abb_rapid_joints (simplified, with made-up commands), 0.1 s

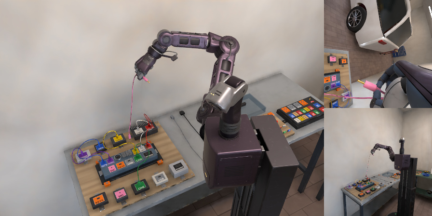R joints 46 126 -29 111 138 -59 -64, 332 -406 560, 37 -28 -89, 61 79 1, 0, tips 14 31 90, 16 45 91, 5 38 53, -8 36 47, -18 35 43. Torso joints 852. Base. Camera 279 673 1311, -2 -76 -65, -100 7 -6
MoveAbsJ [46.3,126.3,-29.2,110.9,137.8,-58.5,-63.9], v10, fine, tool0;
g_MoveTo 0.0;
Set_thumb [13.9,31.0,89.6];
Set_index [16.0,44.7,91.1];
Set_middle [5.3,37.6,52.5];
Set_ring [-8.5,36.1,47.0];
Set_little [-18.3,35.1,42.6];
Set_torso [851.8];
Set_base [0.0,0.0,0.0];

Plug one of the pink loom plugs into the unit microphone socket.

MoveAbsJ [36.0,124.6,-20.0,110.9,134.5,-51.9,-55.9], v500, fine, tool0;
Set_thumb [16.3,42.6,83.7];
Set_index [18.2,33.7,84.1];
Set_middle [5.3,37.3,53.1];
Set_ring [-8.9,35.5,46.5];
Set_little [-17.8,34.4,43.3];
Set_base [0.0,0.1,0.0];
